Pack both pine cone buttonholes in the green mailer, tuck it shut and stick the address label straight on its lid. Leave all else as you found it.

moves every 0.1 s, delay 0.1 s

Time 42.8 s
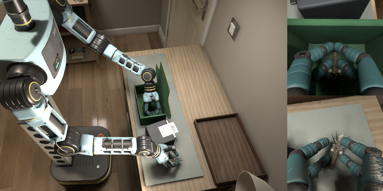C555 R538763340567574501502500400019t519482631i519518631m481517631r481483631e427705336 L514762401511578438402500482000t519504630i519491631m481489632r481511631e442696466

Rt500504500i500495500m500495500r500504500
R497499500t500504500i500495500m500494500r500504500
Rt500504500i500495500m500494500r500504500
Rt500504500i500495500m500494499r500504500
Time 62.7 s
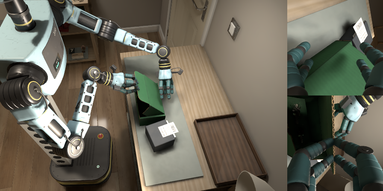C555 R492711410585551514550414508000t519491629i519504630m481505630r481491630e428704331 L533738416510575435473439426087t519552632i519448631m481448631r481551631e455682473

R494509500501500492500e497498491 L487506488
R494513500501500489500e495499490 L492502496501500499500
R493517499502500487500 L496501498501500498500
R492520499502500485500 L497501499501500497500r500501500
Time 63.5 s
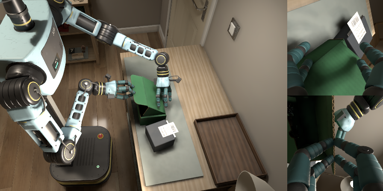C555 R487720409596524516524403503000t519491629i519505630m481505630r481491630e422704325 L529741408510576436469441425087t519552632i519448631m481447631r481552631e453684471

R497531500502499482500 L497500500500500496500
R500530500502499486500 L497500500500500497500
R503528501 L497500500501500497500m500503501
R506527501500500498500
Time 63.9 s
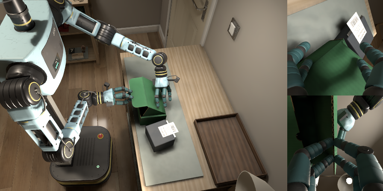C555 R485729409599503517503400500000t519491630i519504629m481504629r481491630e420705328 L528741408514576436465444425087t519552632i519448631m481447631r481552631e451686473

R510526502 L497500500500499498500
R513524502500501502500i500480488m500481489 L497500500500499497500
R514521502499501505500e508500510
R514517502499500509500i500481489m500482490r500526484 L498500500500500497500m500504501
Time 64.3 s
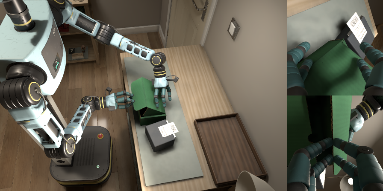C555 R487738410599500517500400500000t519489631i519503629m481503628r481489631e421706332 L528741408517576437463445425087t519552632i519448631m481447631r481552631e450688475

R515513502498500513500i500484491r500520489 L498500500500500498500m500504501
R513509502497500516500t500507497i500490495m500490495r500514493 L497500499500500497500m500503500
R511503501497500520500t500501502i500504503m500503503r500502501 L496499499501500497500
R509498501497500522500i500503503m500503503r500503501 L496499499501500496500
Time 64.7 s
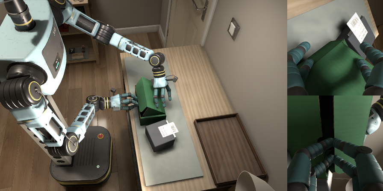C555 R492744410598513516513401502000t519492630i519501628m481501628r481492630e423706333 L528741408519575437461447425087t519552632i519448631m481448632r481552631e448689476

R507496501497500519500t500504500r500505500 L496500499501500493500
R505496501497500516500t500504498i500498499m500499499r500506497 L494501499502500490500
R503496501498500514500t500511495i500487494m500488494r500516492 L493501499502500488500
R501496500498500510500r500516492 L494501500502500490500
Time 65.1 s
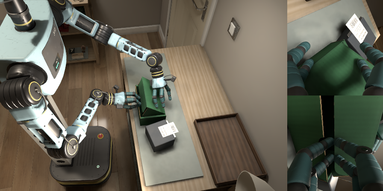C555 R495744411592536515536407506000t518492632i519504631m481504630r481491632e423705331 L527741408525574438458451424087t519552632i519448631m481449631r481553631e446690478

R500497500499500506500t500504499i500496499m500497500r500507497 Lr500499500
Ri500497499m500498500
Rt500503498m500498499r500506497 L497502499m500500499
Ri500497498m500499499
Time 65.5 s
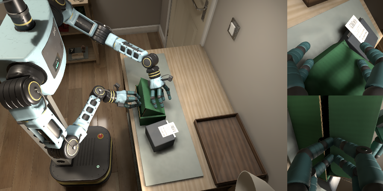C555 R495744411588545515545411507000t518491632i519504631m481503630r481491632e424705331 L526740408532572439454455423087t519552632i519448631m481449631r481553631e443692480

R499500500500500500500 L499499500500500500500r500499500
hold
Rr500506497 Lm500500501r500499500
Rt500503499i500497499
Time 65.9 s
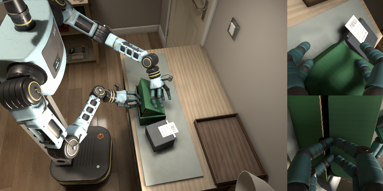C555 R494744411588546515545411507000t519491631i519504630m481504629r481491632e424705331 L526740408532572438454455423087t519552632i519448631m481449630r481552631e443692480

Lm500500501
hold
R500499499499500504500r500505498 L497502500502500493500
R499498499498500512500i500498499m500499500 L493504500504500484500
R498497499498500513500m500499500 L490505499505501481500
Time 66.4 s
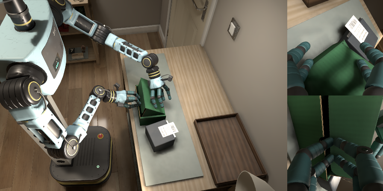C555 R494744411587547514546411507000t518491631i519504630m481504629r481491631e424705331 L526740408533572439454456423087t519552632i519448631m481448631r481552631e443693481

R498497500498499509500
R499499500499499504500i500498499
Rm500500499
Rt500502499r500505498
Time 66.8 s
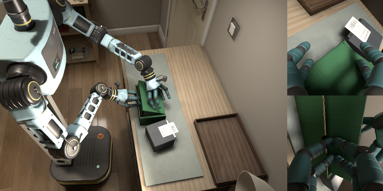C555 R493743410581557514556418510000t518491631i519504630m481503629r481491632e425705331 L525741408544568441447467422087t519552632i519448631m481448631r481553631e438695483

hold
L498502500501501499500
R499498499i500499499 L498502500501501497500r500498501
R497497499r500504498 L498503500502500494500
R493496498 L496503500503500490500
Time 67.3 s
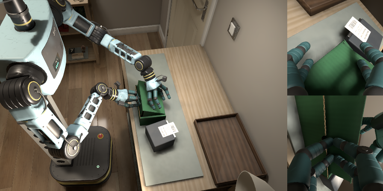C555 R493743410581557514556418510000t519491631i519503630m481504628r481491631e425705331 L525741408545567441447467422087t519552632i519448631m481448631r481553631e438696484

R486496497 L495504499503500487500
R476495496m500499500 L495504499503500484500
R472493491500501500500 L494504498504500483500r500496501
R483489477499502501500e493495479 L494504499504500482500
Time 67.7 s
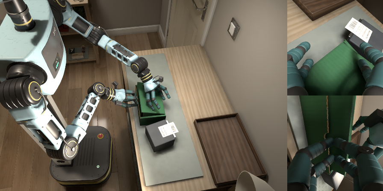C555 R489742410581557514556418510000t519491631i519505630m481505629r481492631e423705329 L524742408553562443443476421087t519552632i519448631m481448631r481554631e433698485

R500485461497502501500 L494504499504500482500
R517482449497502501500 L495505499503500484500r500496501
R528481445 L496505499503501486500r500495501
R535481446r500504498 L497504499502500489500
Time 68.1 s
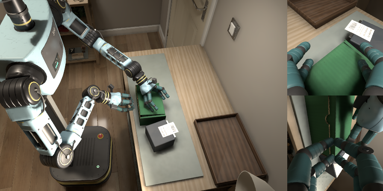C555 R487738399580559511558419511000t519491631i519505630m481505629r481492631e421702319 L522742408565553445440491421087t519552632i519448631m481448631r481553631e427701484

R537481451501499499500t500503499e510471460 L498502500502500491500
R535484462502499498500i500497499e510474469 L498498500
R529487474503499498500 L499492501r500495501
R518492487502499499500 L497480503
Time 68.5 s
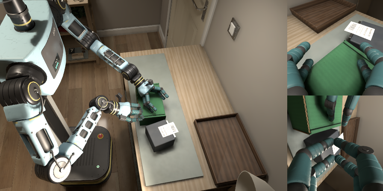C555 R500731381581558512557419510000t519492631i519505630m481506630r481492630e424693305 L521743407570546445439498421087t519552632i519448631m481448631r481552631e423703483

L493470507r500500499
L488465512r500503499e492497518
L485469513500500499500e491496520
L488480510
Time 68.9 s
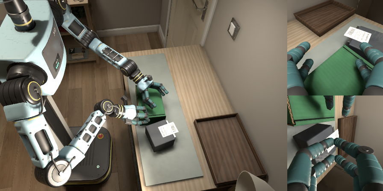C555 R504729378581557514557418509000t519492631i519505630m481506630r481492630e425690303 L520735409570546446439499421087t519552632i519448631m481448631r481550632e421703486

R499500500
Rt500502499
hold
L499499500
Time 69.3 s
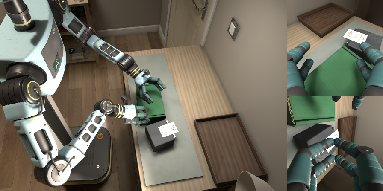C555 R504729378581557514556418509000t518492631i519505630m481506630r481493630e425690303 L517730412570546446439500421087t519552632i519448631m481448631r481551631e419702490

Rm500497499
hold
hold
L499499501
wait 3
B500499501
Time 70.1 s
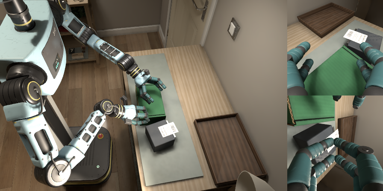C555 R504730378581557514556418509000t519491631i519505630m481506630r481492630e425690303 L517729412570546446439500421087t519552632i519448631m481448631r481551631e419702490

B501495507
B502487519
B503478532
R500500497 B504470544
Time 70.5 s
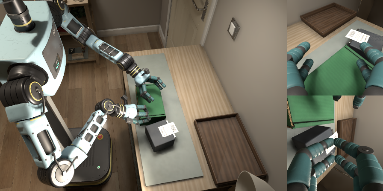C555 R506729380580557517556418512000t519491631i519505630m481506630r481492630e428690301 L517729414572546448442499418087t519552632i519448631m481448631r481551631e417702489

B505463554
B507458563
B508454569
B509451573
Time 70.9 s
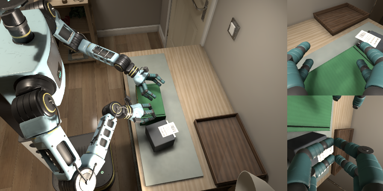C555 R512729384576557530553418521000t519491631i519505630m481506630r481492630e448690294 L518729419580546462457500410087t519552632i519448631m481448631r481551631e407702477

B509449575
B509449575
B509451572
B508455567
